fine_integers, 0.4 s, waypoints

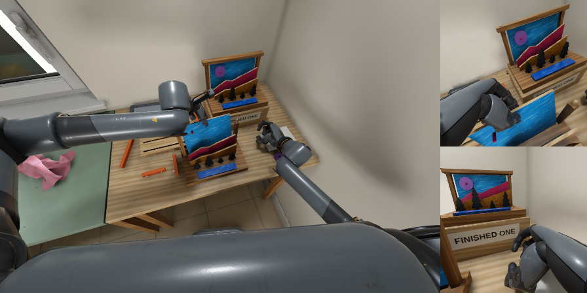R 548 -210 47, 39 57 -72, 91 -37 20, 11, tips 18 27 108, 26 65 109, 6 44 75, -13 41 66. L 538 21 165, -10 -36 -93, -96 -19 18, 0, tips 16 -38 123, 24 -56 125, 6 -55 124, -14 -43 56. Base. Head -4 57. Camera 120 -5 637, 54 -4 -84, -8 -100 0
54841,-21038,4737,-21803,-15947,-10344,1087,1754,2710,10782,2564,6540,10901,560,4354,7456,-1315,4067,6625,53758,2111,16544,21733,-17278,2114,43,1649,-3847,12341,2426,-5566,12471,560,-5514,12428,-1361,-4325,5599,0,0,0,-756,10034

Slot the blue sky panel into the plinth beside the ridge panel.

54825,-21036,4756,-21805,-15950,-10346,1092,1746,2703,10782,2526,6538,10904,560,4373,7427,-1335,4065,6635,52763,2013,16690,21989,-17709,2822,0,1951,-5941,11496,2327,-4480,11980,560,-4582,11972,-1341,-4335,5601,3,0,-1,-758,10034
